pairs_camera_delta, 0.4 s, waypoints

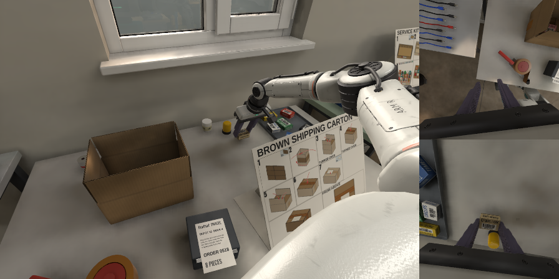R 143 -33 852, -14 51 85, -91 27 -31, 54. L -416 187 153, 0 76 65, 78 -40 48, 49. Base. Head -38 40. Camera 578, 0 -76 -65

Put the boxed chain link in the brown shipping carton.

R: position x=-76 y=-32 z=-105 rotation rx=-0.4 ry=+20.0 rz=+17.0 grip=-10 | L: position x=+0 y=+0 z=+0 | base forward=+0 left=+0 turn_left=+0.0
